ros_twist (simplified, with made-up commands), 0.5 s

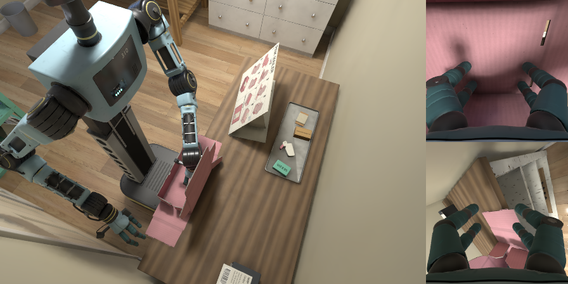R 283 -397 66, 62 -10 -78, -68 41 -60, 56, tips 19 -36 131, 19 36 131, -19 36 131, -19 -36 131. L 381 -74 16, 1 0 -100, 1 100 0, 79, tips 18 47 131, 19 -48 131, -19 -44 131, -19 45 131. Base. Camera 609 -398 1113, -19 43 -89, 91 41 0

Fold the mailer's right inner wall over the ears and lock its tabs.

right_twist: {linear: {x: 0.014, y: 0.002, z: -0.112}, angular: {x: 0.00, y: 0.00, z: 0.00}}
right_gripper: {position: 0.056}
right_thumb: {thumb_x: 0.000, thumb_y: 0.000, thumb_z: 0.000}
right_index: {index_x: 0.000, index_y: 0.000, index_z: 0.000}
right_middle: {middle_x: 0.000, middle_y: 0.000, middle_z: 0.000}
right_ring: {ring_x: 0.000, ring_y: 0.000, ring_z: 0.000}
left_twist: {linear: {x: 0.000, y: 0.000, z: 0.000}, angular: {x: 0.00, y: 0.00, z: 0.00}}
left_gripper: {position: 0.064}
left_thumb: {thumb_x: 0.000, thumb_y: 0.000, thumb_z: 0.000}
left_index: {index_x: 0.000, index_y: 0.000, index_z: 0.000}
left_middle: {middle_x: 0.000, middle_y: 0.000, middle_z: 0.000}
left_ring: {ring_x: 0.000, ring_y: 0.000, ring_z: 0.000}
cmd_vel: {linear: {x: 0.000, y: 0.000}, angular: {z: 0.000}}
